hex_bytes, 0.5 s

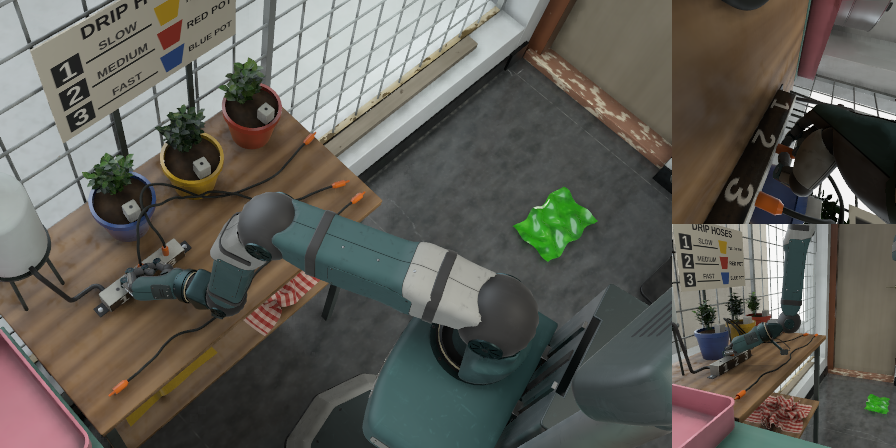R -223 1444 634, -40 50 77, -90 -3 -44, 0, tips 14 36 105, 18 58 109, 5 37 70. Camera 1487, 11 88 46, 99 -12 0

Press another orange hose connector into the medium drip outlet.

7A7810795800800800CB07D969485C7C997284680D833825
